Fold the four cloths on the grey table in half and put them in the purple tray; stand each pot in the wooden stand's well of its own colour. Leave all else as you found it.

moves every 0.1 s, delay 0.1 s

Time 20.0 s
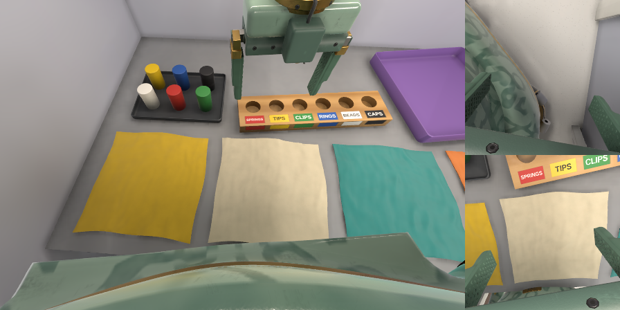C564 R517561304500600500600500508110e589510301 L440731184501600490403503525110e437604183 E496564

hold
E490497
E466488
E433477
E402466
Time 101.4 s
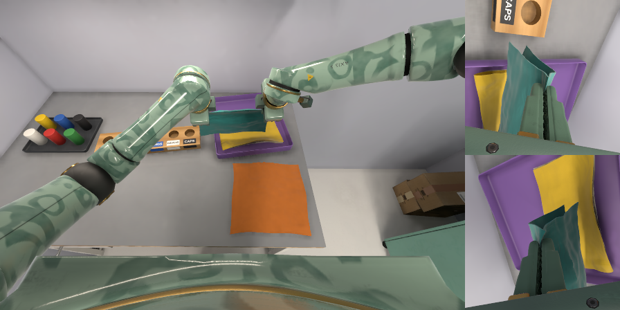C558 R528616369495584555508555417002e585534307 L478617364495584554491445583002e428593289 E500557

R518500529508497501500 L517499523508497501500
R516500526507497500500e506506498 L515500521507498501500
R515500523506498500500e503504499 L512500519506498501500
R513499520505498501500e504506499 L511500517506498500500
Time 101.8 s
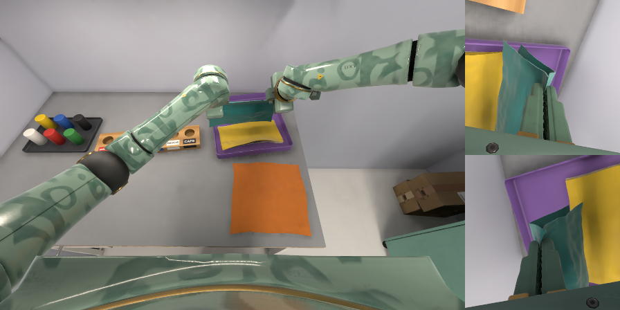C558 R535616380491578562511563423002e588537306 L485616373491578562489437577002e436589293 E500557

R511499517505499501500 L510500514505498500500
R509500514504499500500 L507500511504498501500
R507500511503499500500 L505500509503498501500
R505500508502499500500 L503500507503499501500
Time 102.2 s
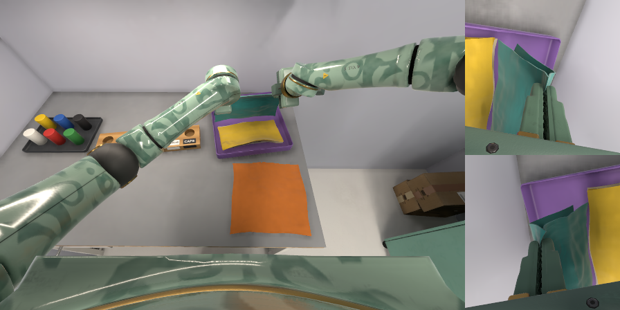C558 R538616387489574566512567427002e589540305 L489616379489574567487432573002e441586295 E500557

R503499504502500500500
R501499501
L498501500
hold
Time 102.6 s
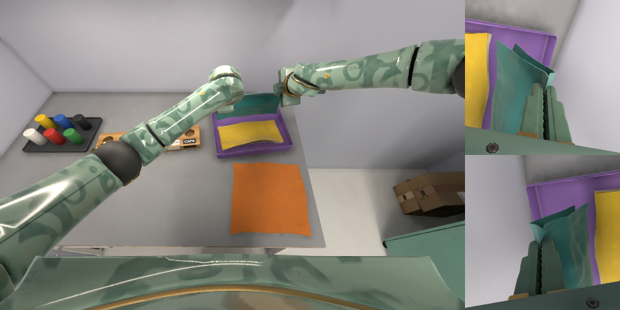C558 R539616388488573568512569428002e589541305 L490616380489573568488431572002e442586296 E500557

hold
hold
hold
L497501499
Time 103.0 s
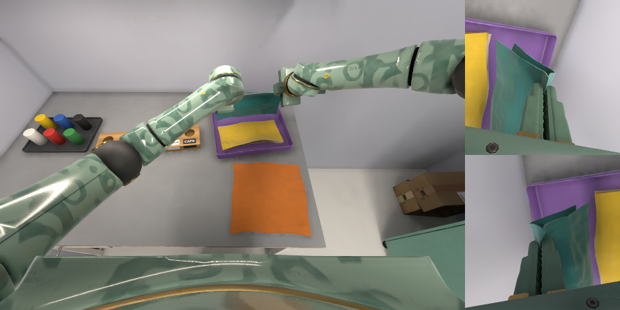C558 R539616388488573568512569428002e589541305 L490616380489573568488431572002e442586296 E500557

hold
hold
hold
hold
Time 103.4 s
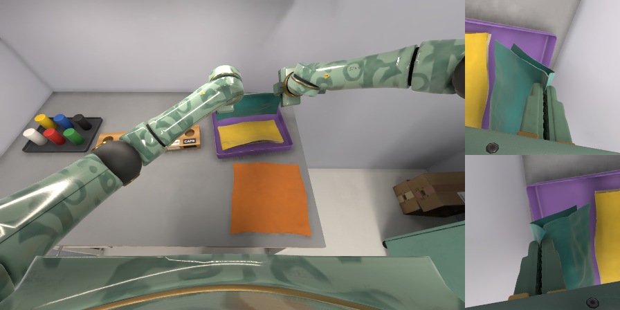C558 R539616388488573568512569428002e589541305 L490616380489573568488431572002e442586296 E500557

hold
hold
Re502501501 L498500499e499506501
R500499499e503502501 Le499510503
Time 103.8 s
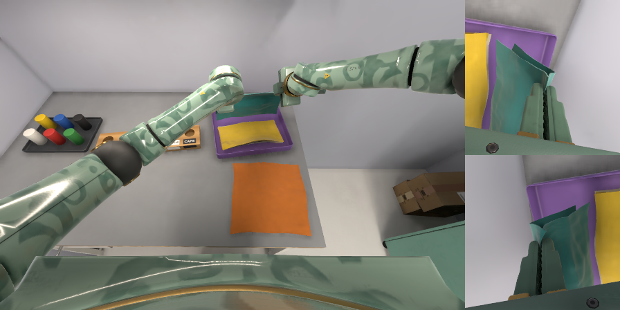C558 R539615388488573568512569428002e589540305 L490615380489573568488431572002e442586296 E500557

Re504503501 Le499513503
R500498500e504503501 Le499513504
Re504504501 Le500515504
Re505505501 L497499500500499500500e501516505
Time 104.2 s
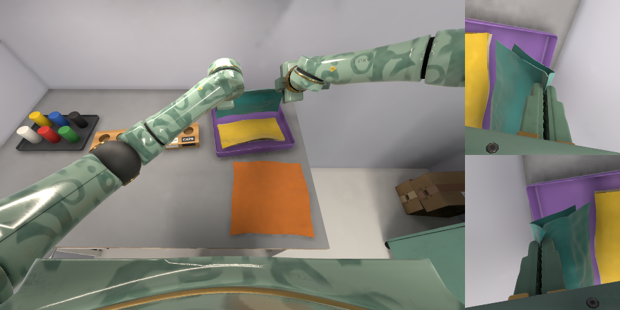C558 R539609386488573568512569428002e591535304 L490609378489573568488431572002e442585296 E500557

R500498500e505506501 Le501518506
Re506506501 Le502519507
Re505506501 L498499499e503520507
Re505506501 Le504520507
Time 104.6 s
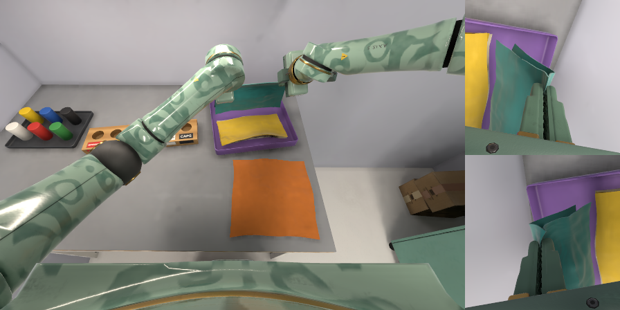C558 R539600383488573568512569428002e594529301 L490600375489573568487432572002e443585295 E500557

Re505507501 Le504520507
Re505507501 Le505519507
Re505507501 Le506518507
R500499500e504507501 Le506518507
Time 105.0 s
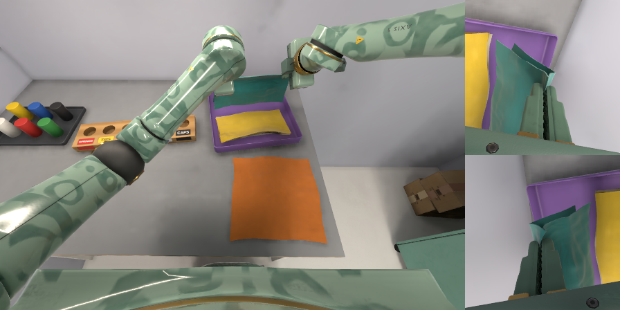C558 R539591379488573568512569428002e596524298 L490591371489573568487432572002e445584295 E500557

Re504508501 Le507519507
Re504508501 L498500500e508519507
Re504507501 L498500500e507516506
R500499499500501500500e503506501 Le506513505
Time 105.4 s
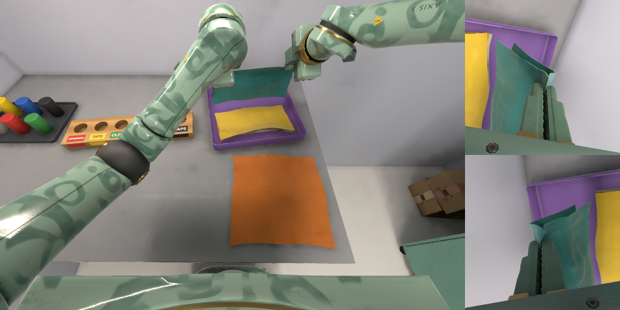C558 R539582376488573568513569428002e598519294 L490583367489573568487432572002e448583294 E500557

Re502504501 L498500499e505511504
Le505509503
R500500500
R500500500
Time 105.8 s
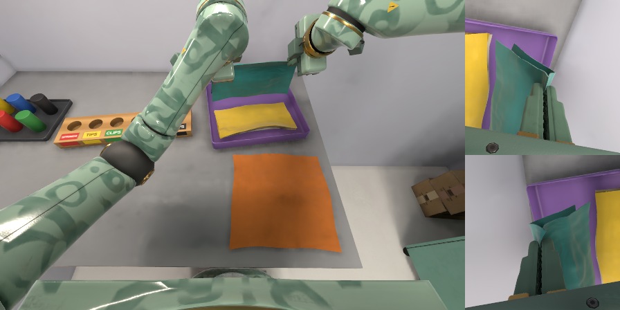C558 R539578374488573568512568428002e599516293 L490579365489573568487432572002e450582294 E500557

hold
hold
hold
hold
hold
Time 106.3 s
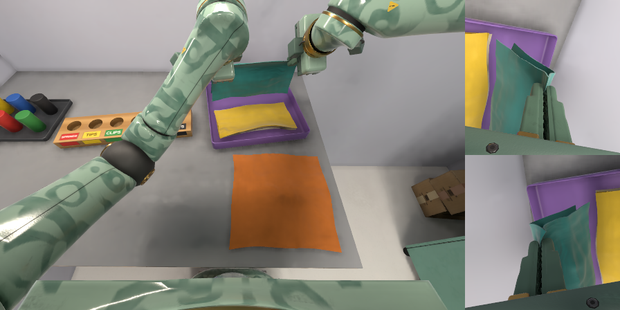C558 R539579374488573568512569428002e599516293 L490579366489573568487431572002e450582294 E500557

R500499504 L497502504
R499498510501500500500 L497504510501500501500
R498500516 L496504517
R498501521502501500500 L496503522502500501500
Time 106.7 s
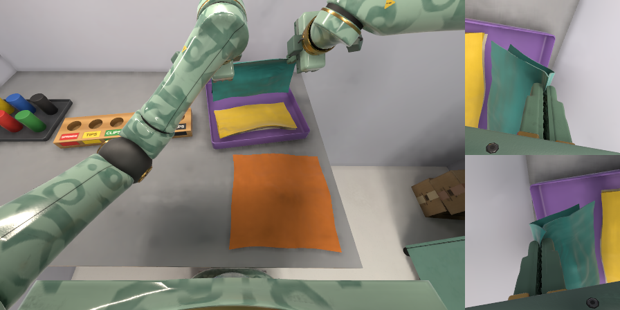C558 R539578378488572568512569429002e597517294 L490580370489572568488431571002e448580296 E500557

R498503526503501500500 L495503527503500501500
R497504529503500500500 L494504530503500501500
R496506531504500500500 L494506532503500501500
R496506531504501501500 L493507532504500501500
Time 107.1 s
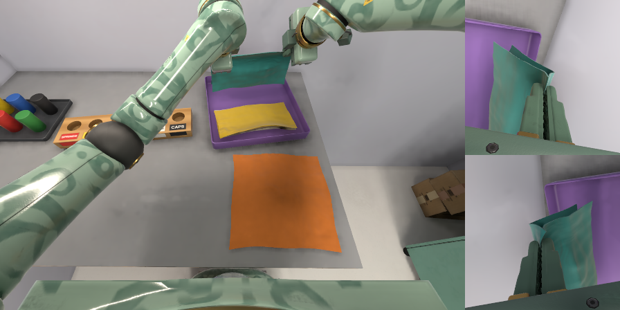C558 R538580391488569571512572431002e590523299 L488581383488570571489428569002e446573299 E500557

R496507532505501501500 L493508532505500501500
R496508531505500500500 L493508532505500501500
R496509530505500500500 L493509530505500501500
R496510526505500501500 L493510526505500501500
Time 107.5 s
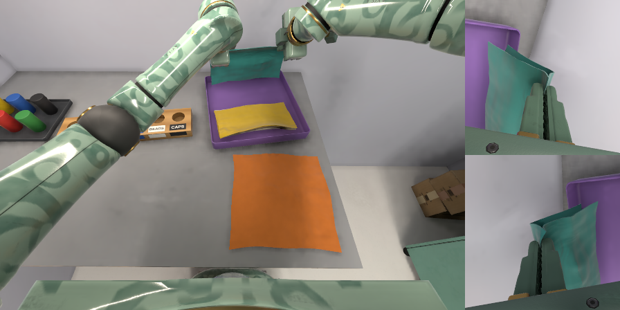C558 R536583405487565575511576436002e581531304 L486585396487565575490424564002e447567302 E500557

R497511518 L494512518
R499511510502501500500 L496512511
R500511505 L497512505
R500511501 L497511501
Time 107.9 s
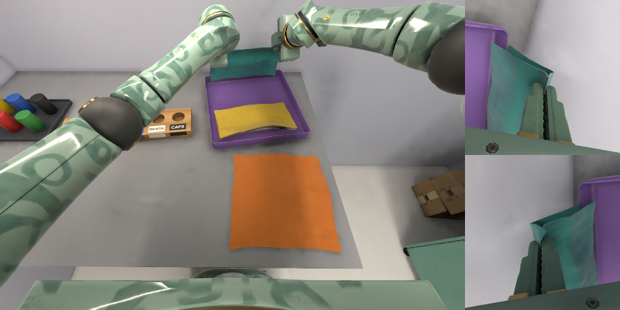C558 R535588410487562577510578439002e575537306 L485590402487563577490422562002e449565302 E500557

R500510497499500500500 L497511497
R501510493498500500500 L498511493499499500500
R502511489497501499500 L499513489497499500500
R502514486496501499500 L499515486496500500500
